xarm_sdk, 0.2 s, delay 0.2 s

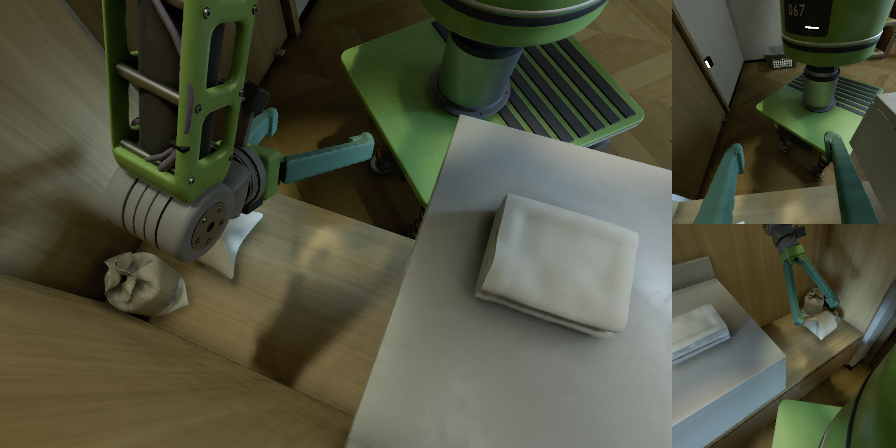R 484 160 366, -54 -52 -66, -72 70 3, 140. Camera 561 512 861, -9 -37 -92, -92 39 -7
arm.set_servo_cartesian([484.3, 159.6, 366.0, 177.3, -48.3, -132.3])
arm.set_gripper_position(850)

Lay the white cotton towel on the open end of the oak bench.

arm.set_servo_cartesian([464.9, 198.3, 395.5, 174.8, -48.1, -148.4])
